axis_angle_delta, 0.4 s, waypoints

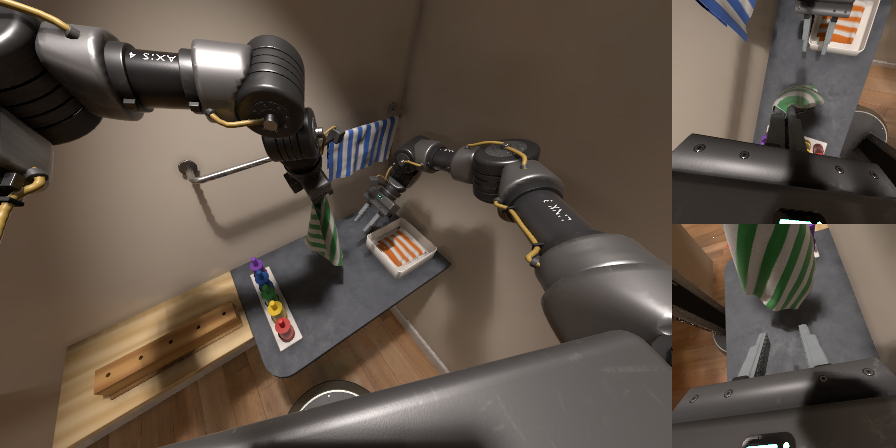R 593 -200 210, -25 66 -71, 94 35 0, 40. L 537 -53 416, 38 -18 -91, -89 -34 -31, 2. Base. Head -11 49. Camera 127 -16 772, 65 -13 -75, -20 -98 0

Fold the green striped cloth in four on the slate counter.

left position: 0.1 0.2 0.0; rotation: 0.45 -0.38 -0.81 7.6; gripper: 0.0
base: 0.0 0.0 0.0
